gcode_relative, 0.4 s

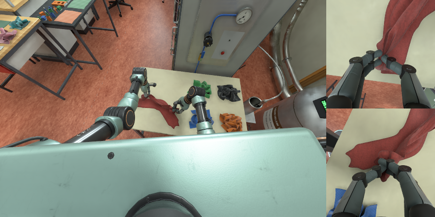R 422 -114 849, -5 43 -90, 96 25 7, 0, tips 0 5 142, 12 3 146, -12 17 144. L 575 85 848, 1 -6 -100, -99 11 -2, 0, tips 0 10 145, 12 -4 147, -12 -4 147. Base. Head -4 66. Camera 114 -5 1595, 40 -3 -91, -7 -100 0

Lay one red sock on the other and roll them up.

T1 G91 G1 X-2.7 Y1.6 Z-12.4
T2 G91 G1 X-5.0 Y1.6 Z-14.0 A-1.3 B-0.1 C0.2 S0.0
